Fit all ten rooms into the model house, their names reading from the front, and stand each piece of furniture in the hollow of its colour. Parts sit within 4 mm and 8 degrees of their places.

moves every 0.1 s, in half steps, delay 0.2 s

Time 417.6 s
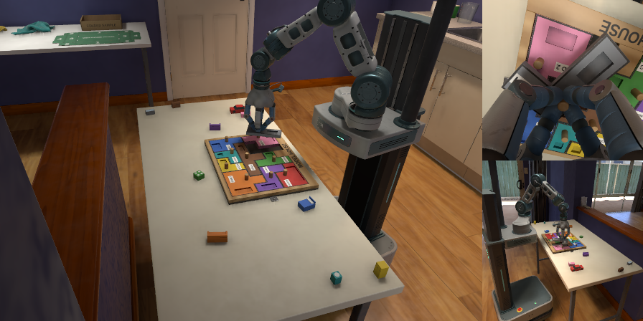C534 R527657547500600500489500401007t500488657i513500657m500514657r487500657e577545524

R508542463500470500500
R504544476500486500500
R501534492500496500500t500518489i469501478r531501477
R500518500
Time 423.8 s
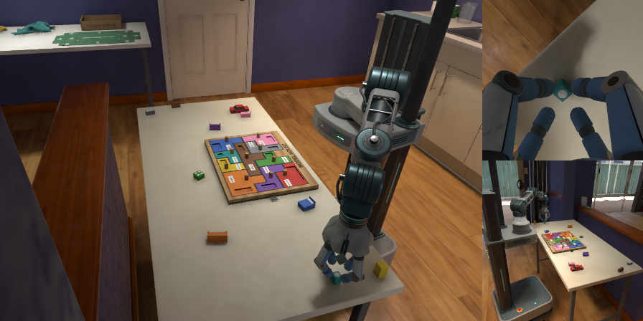C534 R569670390500600500466500594035t500474657i527500658m500527657r473500658e596579452

R500512500t500504500i495500500m500496500r505500500
Ri495500500m500496500r505500500
R500500500t500504500i495500500m500496500r505500500
Rt500504500i495500500m500495500r505500500
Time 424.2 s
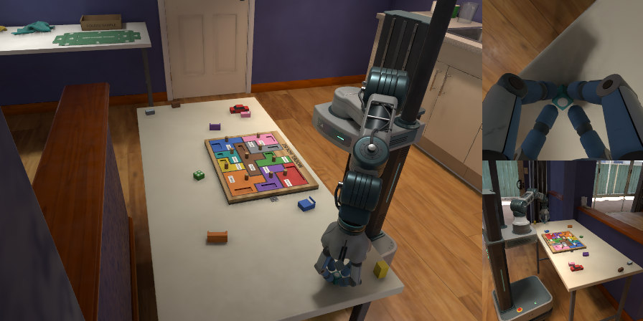C534 R569674390500600500466500594023t500480657i520500658m500522657r480500658e596581452

Rt500504500i495500500m500495500r505500500
Rt500504500i500500499m500495500r500500499
Rt500501499i495500497m500497498r505500497
Rt500505497i489500494m500491495r511500494
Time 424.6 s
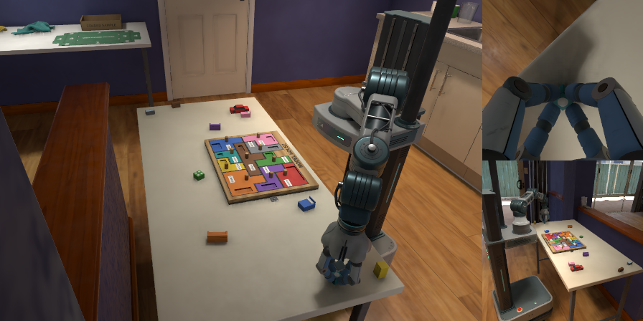C534 R570674390500600500466500594016t500483658i518500658m500518658r482500658e596581452

R500498500t500508495i483500492m500486492r517500492
R500482500
R498464504t500508496i484500492r516500492
R490442519
R478428538
